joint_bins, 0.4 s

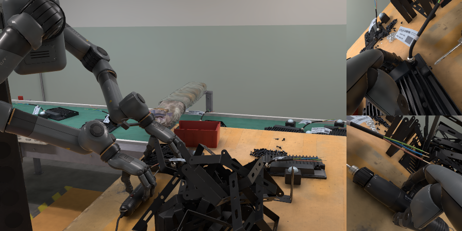R joints -54 13 -1 116 -30 -33 66, 239 -441 20, 9 -10 -99, 72 -68 13, 36, tips 16 21 123, 26 72 125, 6 74 124, -15 70 121. L joints 53 -5 -99 69 13 -52 72, 397 -264 26, 6 5 -100, -72 70 -1, 96, tips 17 21 118, 30 -114 120, 6 -112 123, -19 -113 118. Torso joints 726. Camera -106 -1465 591, 39 87 -30, 91 -42 -4

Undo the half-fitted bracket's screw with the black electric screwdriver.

128 127 127 129 127 127 128 56 128 128 128 128 128 128 128 128 128 128 128 128 128 128 128 128 128 128 128 255 128 128 128 128 128 128 128 128 128 128 129 128 128
